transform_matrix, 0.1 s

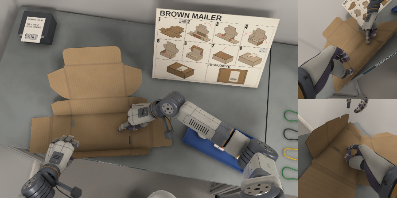R 467 -33 0, 3 15 -99, 21 97 15, 0, tips 32 78 94, 29 110 121, 5 40 64, -10 38 59, -22 37 55. L 408 204 113, 22 -11 -97, -82 52 -24, 32, tips 16 -23 125, 21 -70 125, 4 -70 125, -12 -70 122, -28 -73 109. Camera 129 4 1245, 32 -9 -94, -29 -96 -1
right matrix: -0.978 0.206 0.029 0.467 0.208 0.967 0.148 -0.033 0.002 0.151 -0.989 0.000; gripper: 0.000; thumb: 0.032 0.078 0.094; index: 0.029 0.110 0.121; middle: 0.005 0.040 0.064; ring: -0.010 0.038 0.059; little: -0.022 0.037 0.055
left matrix: -0.532 -0.818 0.219 0.408 -0.846 0.522 -0.108 0.204 -0.026 -0.243 -0.970 0.113; gripper: 0.032; thumb: 0.016 -0.023 0.125; index: 0.021 -0.070 0.125; middle: 0.004 -0.070 0.125; ring: -0.012 -0.070 0.122; little: -0.028 -0.073 0.109

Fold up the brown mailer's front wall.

right matrix: -0.980 0.200 0.017 0.463 0.201 0.975 0.099 -0.038 0.003 0.101 -0.995 -0.012; thumb: 0.033 0.079 0.094; index: 0.029 0.091 0.126
left matrix: -0.659 -0.734 0.163 0.423 -0.752 0.649 -0.118 0.222 -0.020 -0.200 -0.980 0.115; gripper: 0.031; thumb: 0.015 -0.024 0.125; ring: -0.012 -0.071 0.121
